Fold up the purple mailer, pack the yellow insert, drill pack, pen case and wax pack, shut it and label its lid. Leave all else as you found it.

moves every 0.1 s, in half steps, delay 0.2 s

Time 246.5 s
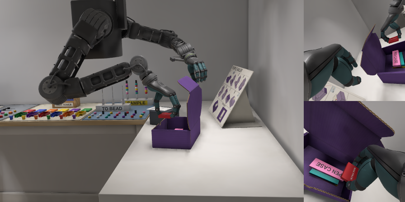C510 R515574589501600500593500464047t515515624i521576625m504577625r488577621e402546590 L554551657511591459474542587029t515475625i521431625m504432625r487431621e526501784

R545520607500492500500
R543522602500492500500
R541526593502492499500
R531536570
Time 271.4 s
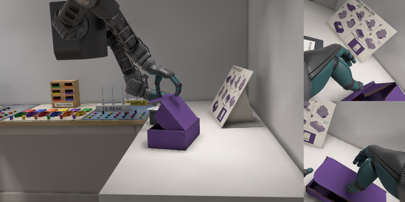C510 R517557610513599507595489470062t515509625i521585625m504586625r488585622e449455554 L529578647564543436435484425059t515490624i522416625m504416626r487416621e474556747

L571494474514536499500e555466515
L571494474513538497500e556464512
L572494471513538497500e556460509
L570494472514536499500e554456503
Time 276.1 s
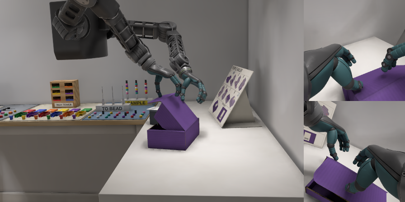C510 R517557610513599507595489471062t515508624i521585625m504586625r488585622e449455554 L541565619471579446412500547057t515488624i522416625m504416626r487416621e523490738

R499488493
R497476487t500501500 Lt499505500
R497464480
R497462480 Lt499504500
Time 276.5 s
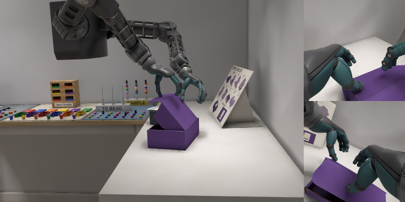C510 R517556609513599507595489471062t514508624i521585625m504586625r488585622e448454554 L541565619471579446412500547058t515489624i522416625m504416626r487416621e523490738

R498468481
R497482490
R499492496
Lt499502500
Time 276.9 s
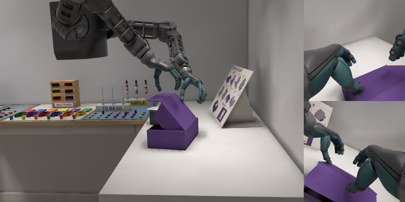C510 R517549605513599507595489471061t514509624i521585625m504586625r488585622e440451552 L541565619471579446412500547060t515491624i522416625m504416626r487416621e523490738

R500500500
Re504492505
Lt499501500
hold
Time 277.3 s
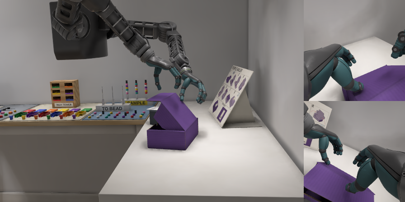C510 R517548605513599507595489471061t514509624i521585625m504586625r488585622e439450552 L541565619471579446412500547061t515492624i522416625m504416626r487416621e523490738

hold
R499500496500502500500 Lt498501500
R500496484499504498500
R499492470496506498500 Lt498500500
R499488454495508497500e463508486
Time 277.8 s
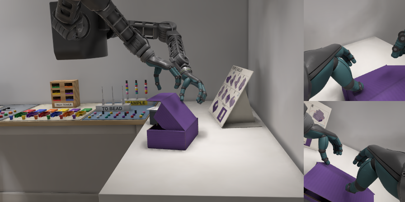C510 R517548604513599507595489470061t514509624i521585625m504586625r488585622e440449552 L541565619471579446412500547060t515491625i522416625m504416626r487416621e523490738

R498484443492512496500e454514481
R495482430491514495500e441522478
R490482423491516495500e436526477
R485486420491518495500e430536477
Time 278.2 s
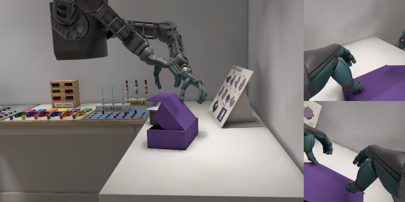C510 R516545594516599502592486464061t514509624i521585625m504586625r488585622e433451549 L541566619471579446412500547059t514490625i522416625m504416626r487416621e523490738

R479490422492518496500e424548476 Lt500501500
R475496428493518498500e424560479
R474502439496516498500e428572483
R473510453498516501500e433584487 Lt501501500
